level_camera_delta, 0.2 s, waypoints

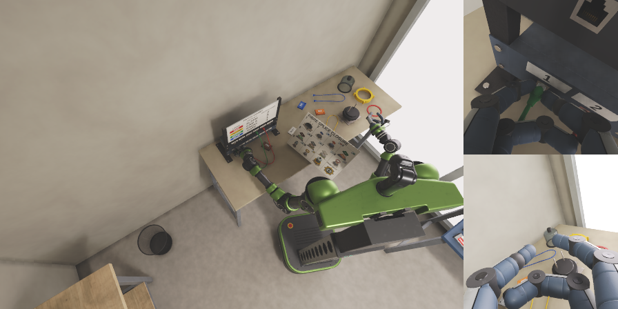R 822 1315 909, 12 15 98, 96 25 -16, 0, tips 0 -14 147, 12 22 147, -12 -22 98. L -35 1631 840, -54 68 50, 55 -17 82, 0, tips 0 8 145, 12 -14 149, -12 22 97. Base. Camera 2552, -4 89 45, 100 5 0

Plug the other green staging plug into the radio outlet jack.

R499500501500500500500t500500500i500501500m500500499 L496502506501498502500t500493498i500519493m500500500 B500500500
